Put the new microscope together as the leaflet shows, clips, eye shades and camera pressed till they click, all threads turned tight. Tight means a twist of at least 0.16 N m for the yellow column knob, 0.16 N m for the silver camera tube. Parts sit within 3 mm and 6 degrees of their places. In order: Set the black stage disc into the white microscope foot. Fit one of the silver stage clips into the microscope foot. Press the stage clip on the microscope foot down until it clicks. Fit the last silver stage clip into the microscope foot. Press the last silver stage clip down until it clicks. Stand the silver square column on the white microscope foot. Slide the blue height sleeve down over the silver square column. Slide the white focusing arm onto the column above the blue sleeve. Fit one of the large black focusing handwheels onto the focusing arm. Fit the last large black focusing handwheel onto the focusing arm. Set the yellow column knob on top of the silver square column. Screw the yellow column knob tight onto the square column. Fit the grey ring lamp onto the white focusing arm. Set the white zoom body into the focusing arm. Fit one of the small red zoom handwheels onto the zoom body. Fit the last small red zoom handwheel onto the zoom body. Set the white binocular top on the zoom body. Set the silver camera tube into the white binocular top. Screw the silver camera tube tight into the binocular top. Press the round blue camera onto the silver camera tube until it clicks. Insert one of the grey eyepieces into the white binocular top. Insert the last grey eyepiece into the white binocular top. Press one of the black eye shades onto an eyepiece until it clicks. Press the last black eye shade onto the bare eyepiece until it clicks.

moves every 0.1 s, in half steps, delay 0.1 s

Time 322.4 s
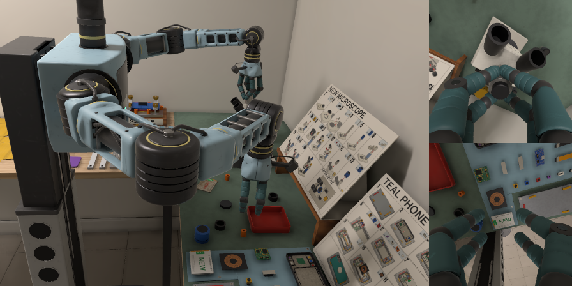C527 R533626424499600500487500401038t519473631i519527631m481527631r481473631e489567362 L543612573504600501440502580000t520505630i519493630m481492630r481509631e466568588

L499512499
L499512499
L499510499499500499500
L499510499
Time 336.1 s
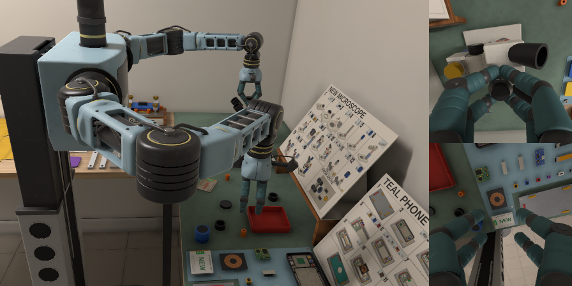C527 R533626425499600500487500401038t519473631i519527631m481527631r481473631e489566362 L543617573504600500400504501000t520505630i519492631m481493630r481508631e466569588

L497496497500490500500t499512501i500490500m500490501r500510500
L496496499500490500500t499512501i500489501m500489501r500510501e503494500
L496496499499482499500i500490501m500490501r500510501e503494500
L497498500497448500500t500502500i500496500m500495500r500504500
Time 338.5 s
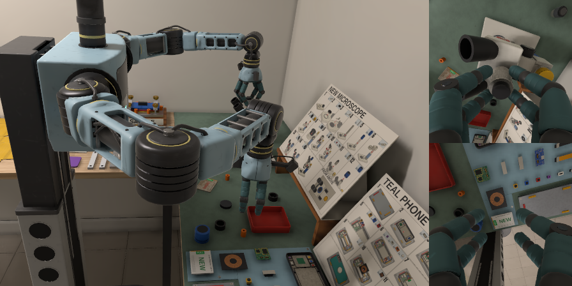C527 R533626424499600500487500401038t519473631i519527631m481527631r481473631e489566362 L543616573504600500587497549019t519518631i519483631m481483631r481518631e466569588

L499500499494356500500e503496500
L497500500494354500500
L497498500494354500500
L497498500494354500500
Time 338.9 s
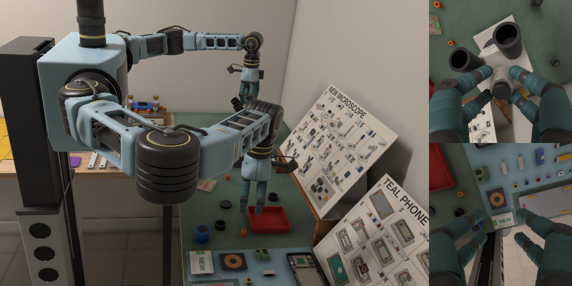C527 R533626424499600500487500401038t519473631i519527631m481527631r481473631e489566362 L543617573504600500525499597019t519518631i519483631m481483631r481518631e466569588

L497498500493354501500
L496500499493354501500
L497498500494362500500
L499498499496400499500
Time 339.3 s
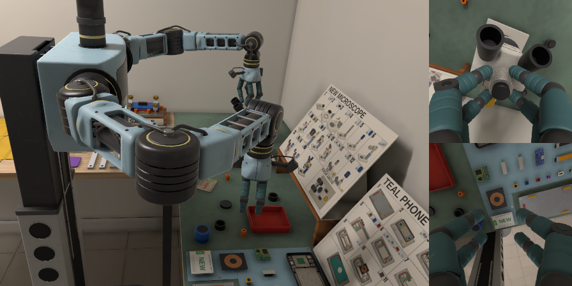C527 R533626424499600500487500401038t519473631i519527631m481527631r481473631e489566362 L543616573504600500447502585019t519518631i519483631m481483631r481518631e466569588

L499498499497442500500
hold
hold
hold
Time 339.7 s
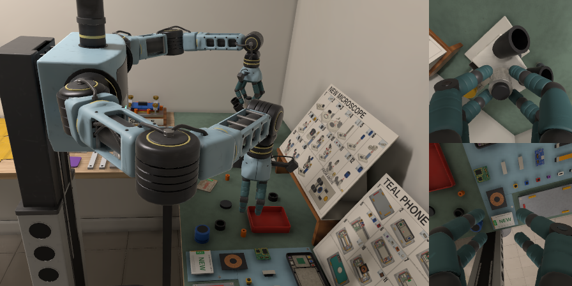C527 R533626424499600500487500401038t519473631i519527631m481527631r481473631e489566362 L543616573504600500416503554019t519518631i519483631m481483631r481518631e466570588

hold
L497500500501504499500t500495500i500505500m500505500r500495500
L497500500501508499500
L497498500500510500500t500495500i500505500m500505500r500495500
L497498500500518500500t500495500i500505500m500505500r500495500
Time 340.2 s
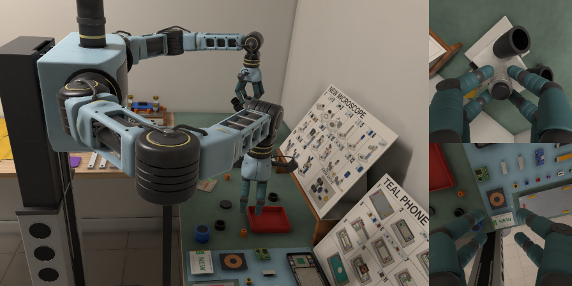C527 R533626424499600500487500401038t519473631i519527631m481527631r481473631e489566362 L543617573504600500416503555013t519515631i519485631m481485631r481515631e466570588

L496498499501552499500t500495500i500505500m500501500r500495500
L497498497504592499500t500495500i500505500r500497500
L497498497504624499500t500495500i500503500r500500499
L499500499506640500500t500495500i500500499r500500499e504494499
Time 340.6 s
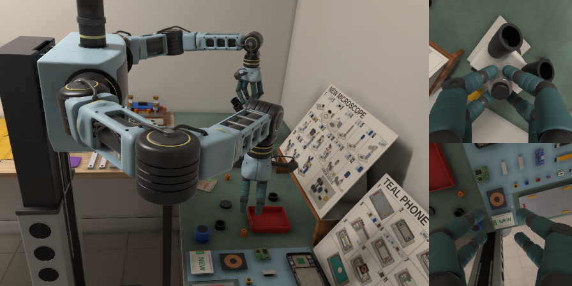C527 R533626425499600500487500401038t519473631i519527631m481527631r481473631e489566362 L543616573504600500431503573004t519509631i519490631m481487632r481512632e466570588

L499500499506646500500t500496498i500508497m500509497r500489496
L499500499507646499500t500492495i500516492m500517492r500481492
L499498499507646499500t499489493i500522488m500523488r500475488
L499498499506646500500
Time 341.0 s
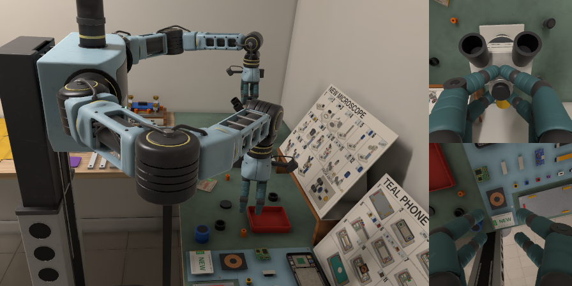C527 R533626425499600500487500401038t519473631i519527631m481527631r481473631e489567362 L543617573504600499503501600000t519506630i519493630m481490631r481511631e466569588

L497498497506648500500t499489494i500520489r500478488
L497496497506648500500m500519490
L497496497506648497500
L497496497506646497500
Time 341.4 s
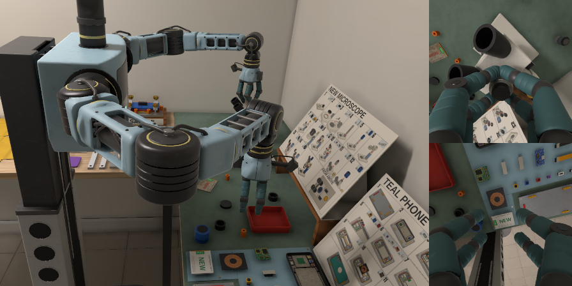C527 R533626425499600500487500401038t519473631i519527631m481527631r481473631e489567362 L543617573503600499574498567000t519505629i519494630m481492629r481509631e466569588

L496496499504646499500
L496496499506646500500
L497496497506646500500e504494499
L497496497506648497500
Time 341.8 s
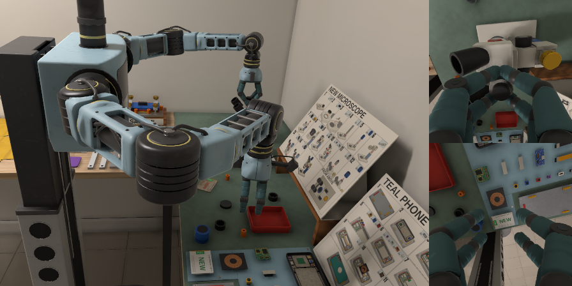C527 R533626425499600500487500401038t519473631i519527631m481527631r481473631e488567362 L543617573503600499600497492000t520505629i519494630m481493629r481509631e466569588

L497496497506648497500
L496498499504648499500
L496498499506646500500
L497498497506646500500
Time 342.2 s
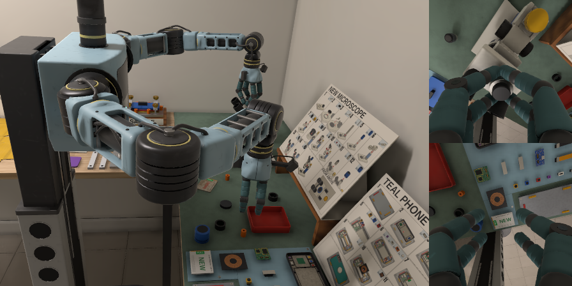C527 R533626425499600500487500401038t519473631i519527631m481527631r481473631e488566362 L543617573503600500563498422000t520505629i519494630m481493629r481509631e466569588

L497496497506646500500
L497496497504646499500
L496496499504646499500
L496498499504648499500
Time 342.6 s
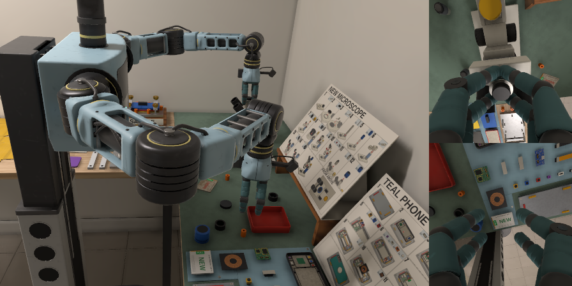C527 R533626425499600500487500401038t519473631i519527631m481527631r481473631e488566362 L544617573503600500487500401000t520505629i519494630m481493629r481509630e466569588

Re501500501 L496496499506648500500e501494499
L496496499506648500500
L496496499506646500500
L496498499504638499500
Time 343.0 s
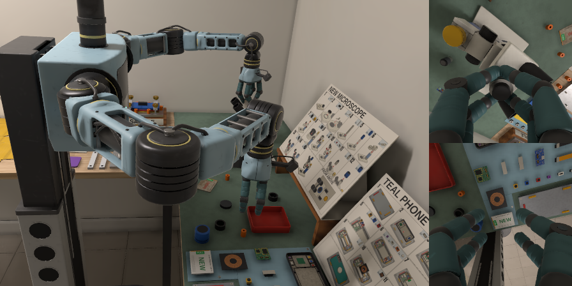C527 R533626425499600500487500401038t519473631i519527631m481527631r481473631e488566362 L543617573504600500419503441000t520505629i519494630m481493629r481509630e466568588

L496498499504602499500
hold
hold
Lt499491496i500517492m500515493r500482491
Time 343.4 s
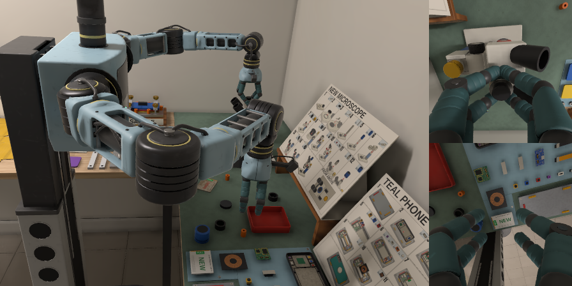C527 R533626425499600500487500401038t519473631i519527631m481527631r481473631e488566362 L543617573504600500400504499000t520505629i519494630m481493629r481509630e466568588

Lt499493497i500514493m500512494r500485493
hold
Lt499495497i500512494m500511495r500487494
L497498497500496500500t499502499i500503497m500503498r500495497
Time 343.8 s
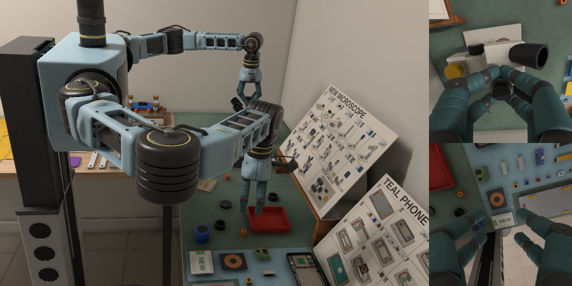C527 R533626425499600500487500401038t519473631i519527631m481527631r481473631e488566362 L543617573504600500400504502000t520505630i519493630m481492630r481509631e466568588

L497498497500492500500t499509501i500493500m500493501r500505500
L496498499499490501500t499511501i500489501m500490501r500508500
L497498500499490501500t499511502i500488502m500490502r500509501
L497498500499490499500i500490501m500492501r500508501
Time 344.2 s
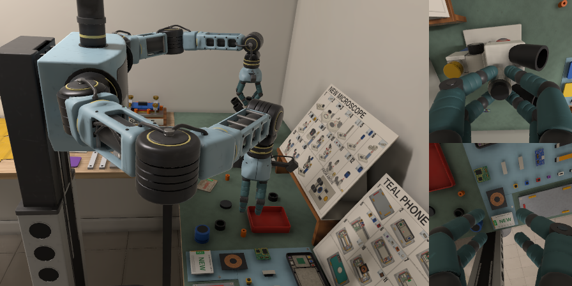C527 R533626425499600500487500401038t519473631i519527631m481527631r481473631e489566362 L543617573504600500400504498011t519514631i519487630m481486630r481514630e466569588

L499498499499468499500t500502500i500496500m500496500r500503500
L499498499497430500500i500499500m500499500
L497498500494394500500i500502500m500501500r500499500
L497500500494374500500
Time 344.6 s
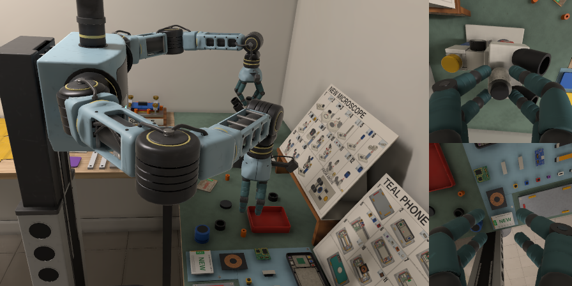C527 R533626424499600500487500401038t519473631i519527631m481527631r481473631e489566362 L543617573504600500403504476021t519518631i519481631m481481631r481518631e466569588

L497500500494366500500
Re501500501 L497498500496362499500m500501500e501496499
L499498499496362499500
L499498499496362499500
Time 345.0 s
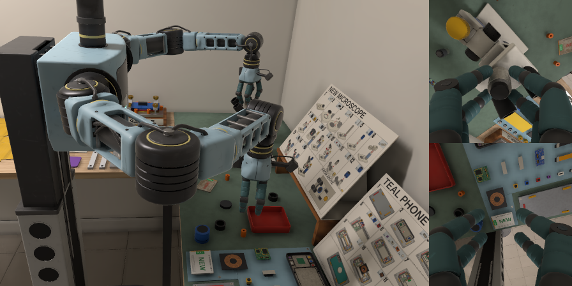C527 R533626425499600500487500401038t519473631i519527631m481527631r481473631e489566362 L543617573504600500445502417019t519518631i519482631m481482631r481518631e466569588

L497498497494362500500
L496498499493360499500
L497498500493360499500
L497498500494360500500
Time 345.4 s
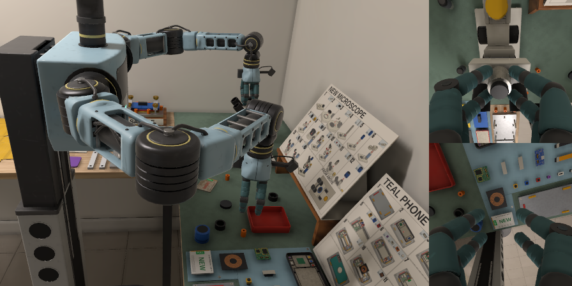C527 R533626424499600500487500401038t519473631i519527631m481527631r481473631e489566362 L543617573504600500518499402019t519518631i519483631m481482631r481518631e466569588

L497498500494362500500
L499500499494362500500e504496499
L499500499494362500500
L499498499494362500500
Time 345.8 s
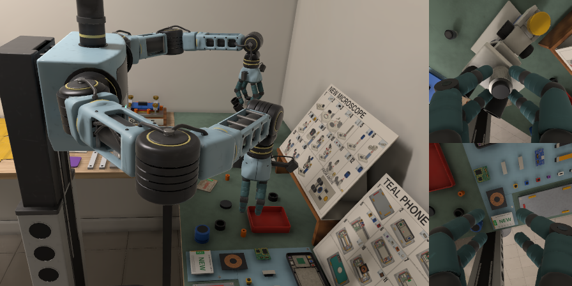C527 R533626424499600500487500401038t519473631i519527631m481527631r481473631e489566362 L543617573504600500581497442019t519518631i519483631m481482631r481518631e466569588

L496498499494362500500
L496498499494362500500
L497500500494360500500
L499498499494360500500
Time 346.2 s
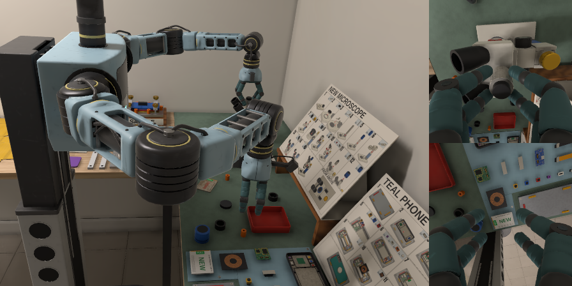C527 R533626424499600500487500401038t519473631i519527631m481527631r481473631e489566362 L543617573504600500599496514019t519518631i519483631m481482631r481518631e466569588

L499498499494360500500
L499498499494362500500
L497500500494362500500
L497500500494362500500e504496499
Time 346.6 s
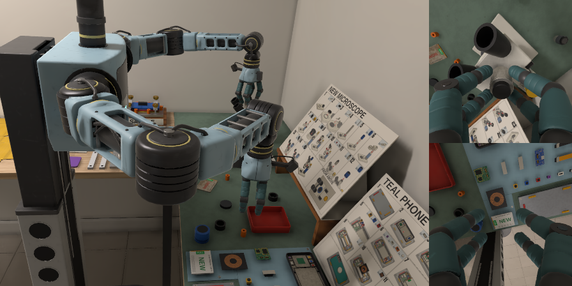C527 R533626424499600500487500401038t519473631i519527631m481527631r481473631e489566362 L543617573504600500561497579019t519518631i519483631m481482631r481518631e466569588

L497498500496384499500
L497498500497424500500
hold
hold
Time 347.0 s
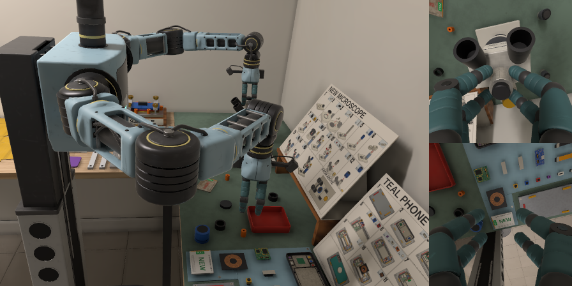C527 R533626424499600500487500401038t519473631i519527631m481527631r481473631e489567362 L543617573504600501506499600019t519518631i519483631m481482631r481518631e466569588

hold
hold
L499498499500504500500t500496500i500505500m500505500r500495500
L499498499500508500500
L497498500500510500500t500496500i500505500m500505500r500495500
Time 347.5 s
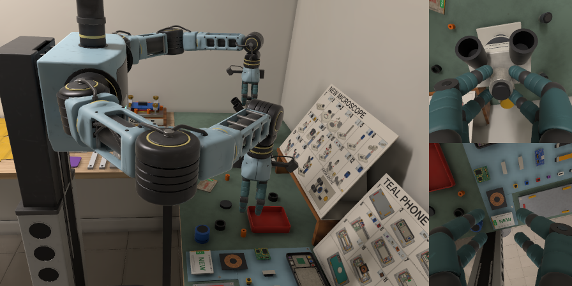C527 R533626424499600500487500401038t519473631i519527631m481527631r481473631e489567362 L543617573503600500504499600018t519517631i519483631m481483631r481517631e466569588

L497498500501516499500t500496500i500505500m500505500r500495500
L497500500501548499500t500496500i500505500m500505500r500495500
L497500500503586500500t500496500i500505500m500505500r500499500
L496500499504616501500t500496500i500503500m500506500
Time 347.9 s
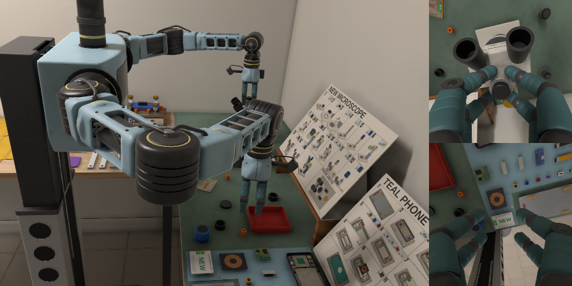C527 R533626425499600500487500401038t519473631i519527631m481527631r481473631e489567362 L543617573504600500514499599007t519512631i519489631m481488631r481512632e466569588

L497500497506630500500t500495500i500500499m500501499
L499500499506634500500t500495500i500500499
L499500499506634500500t500494499m500499499r500499499
L499498499506636500500t499496497i500510496m500510496r500490496
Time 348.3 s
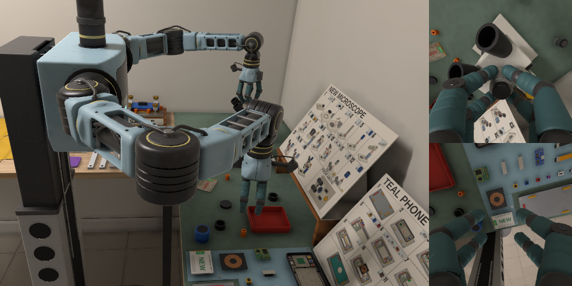C527 R533626424499600500487500401038t519473631i519527631m481527631r481473631e489567362 L543617573504600500572497569003t519508631i519489631m481490631r481513632e466569588

L497498497506636500500t499492495i500518492m500519492r500482492
L497498497504636501500t499488493i500524488m500524488r500476488
L497498497504636501500t499488494i500521489
L499498499503636500500r500479489
